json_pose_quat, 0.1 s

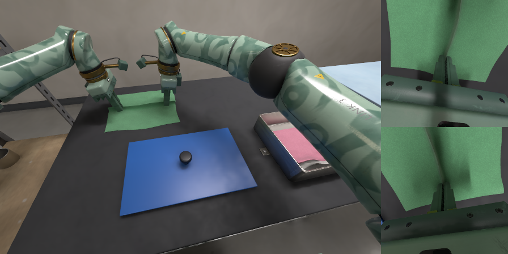R 671 -13 15, 0 17 -98, 100 -2 0, 2. L 673 161 15, 0 -16 -99, -100 2 0, 2. Base. Camera 226 -16 345, 66 -14 -74, -20 -98 0
{"right": {"position": [0.671, -0.013, 0.015], "rotation": [0.062, -0.712, -0.696, -0.062], "gripper": 0.002}, "left": {"position": [0.673, 0.161, 0.015], "rotation": [0.054, 0.696, -0.714, 0.056], "gripper": 0.002}, "base": [0.000, 0.000, 0.000]}

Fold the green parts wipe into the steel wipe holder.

{"right": {"position": [0.673, -0.012, 0.012], "rotation": [0.063, -0.712, -0.697, -0.062], "gripper": 0.000}, "left": {"position": [0.675, 0.162, 0.013], "rotation": [0.054, 0.695, -0.715, 0.055], "gripper": 0.000}}
